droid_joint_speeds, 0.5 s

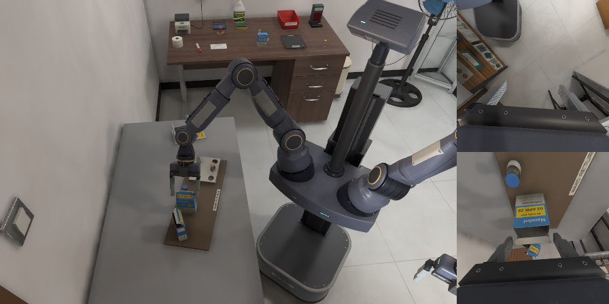R joints 42 21 3 99 32 40 -97, 480 -413 950, 52 33 -79, -53 85 0, 84. L joints 21 4 0 90 -19 79 -18, 376 421 1088, 0 0 -100, 0 100 0, 110. Torso joints 508. Base. Camera 936 130 1930, -55 -40 -73, -59 81 0

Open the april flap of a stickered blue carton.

[0.00, 0.00, 0.00, 0.00, 0.00, 0.00, 0.00, 0.41, 0.00, 0.00, 0.00, 0.00, 0.00, 0.00, 0.00, 0.00, 0.000, 0.000, 0.000, 0.000]
